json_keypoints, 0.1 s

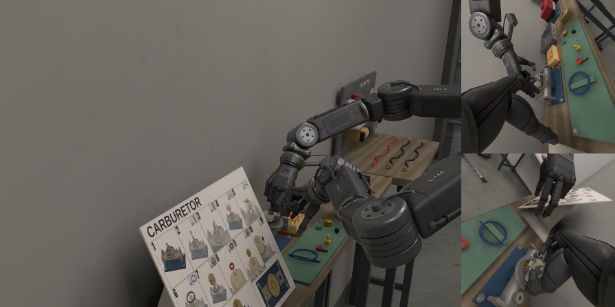R 576 -3 97, 17 2 -99, -3 100 1, 20, tips 13 16 91, 14 63 92, 5 36 62, -9 34 55, -18 33 50. L 495 114 120, 39 12 -91, -53 84 -12, 76, tips 12 5 104, 20 -83 106, 5 -84 106, -8 -34 56, -17 -33 50. Base. Camera 95 1419 661, 39 -88 -27, -91 -42 5
{"right": {"points": [556.3, -4.8, 214.8, 577.1, -23.2, 96.3, 575.8, 17.3, 96.7], "thumb": [13.5, 16.3, 90.7], "index": [13.5, 62.5, 91.8], "middle": [5.4, 36.3, 62.1], "ring": [-8.7, 33.7, 55.2], "little": [-18.1, 32.9, 50.1]}, "left": {"points": [447.8, 99.8, 229.9, 469.3, 154.2, 114.6, 520.4, 73.5, 126.3], "thumb": [12.3, 5.3, 104.4], "index": [20.1, -83.4, 105.8], "middle": [5.0, -83.5, 105.5], "ring": [-8.0, -33.6, 55.6], "little": [-17.5, -32.9, 50.0]}, "base": [0.0, 0.0, 0.000]}

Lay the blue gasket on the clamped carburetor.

{"right": {"points": [539.2, -29.5, 238.2, 564.1, -55.9, 120.8, 568.0, -2.4, 121.8], "thumb": [12.5, 5.6, 94.7], "index": [12.5, 73.2, 95.3], "middle": [5.4, 36.3, 62.2], "ring": [-8.8, 33.7, 55.1], "little": [-17.6, 33.0, 49.9]}, "left": {"points": [458.7, 62.0, 213.3, 464.1, 111.1, 93.8, 516.5, 30.8, 102.0], "index": [20.0, -83.0, 105.8], "middle": [4.9, -83.4, 105.5], "little": [-17.3, -32.9, 50.2]}, "base": [-0.1, 0.0, 0.000]}
